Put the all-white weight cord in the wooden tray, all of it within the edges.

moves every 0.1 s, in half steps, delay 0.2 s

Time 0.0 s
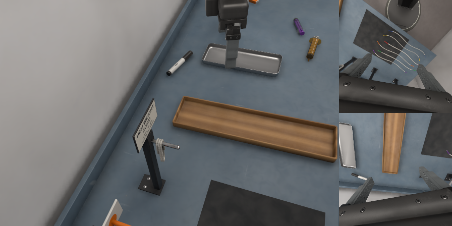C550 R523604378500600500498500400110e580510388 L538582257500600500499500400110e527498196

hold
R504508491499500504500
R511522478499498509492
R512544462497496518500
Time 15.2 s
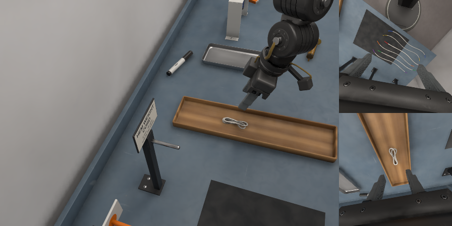C550 R537649380468594512465500406050e591536401 L538582257500600500499500400110e527498196

done
